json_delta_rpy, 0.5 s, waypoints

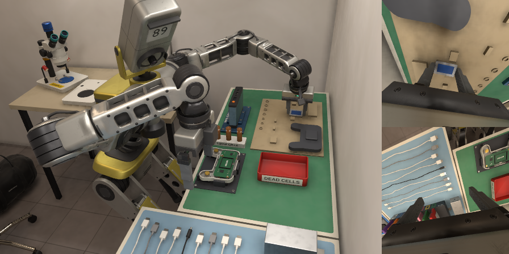R 354 -317 247, 0 0 -100, 0 100 0, 110. L 486 348 27, -2 26 -97, -100 -4 1, 49. Base. Camera 607 -848 738, -37 75 -54, 92 39 -9

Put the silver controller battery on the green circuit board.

{"right": {"position": {"x": -0.1, "y": -0.3, "z": 0.0}}, "left": {"position": {"x": -16.5, "y": -44.3, "z": 62.1}, "rotation": {"roll": -1.5, "pitch": -0.6, "yaw": -9.6}, "grip": 0.42}, "base": {"forward": -0.4, "left": 0.0, "turn_left": 0.0}}
